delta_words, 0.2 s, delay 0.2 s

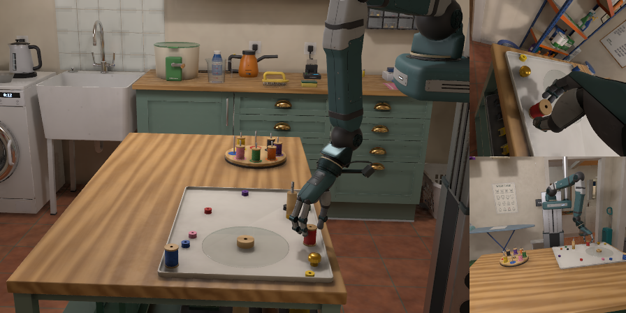R 197 560 1199, 0 100 0, -81 0 -58, 43, tips 15 18 124, 24 75 126, 6 76 125. Base. Camera 1469, 1 31 95, 100 -2 0

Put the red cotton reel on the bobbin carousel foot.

R right 0 tipaway 0 close 12t500506500i500493500m500495500 B500500500
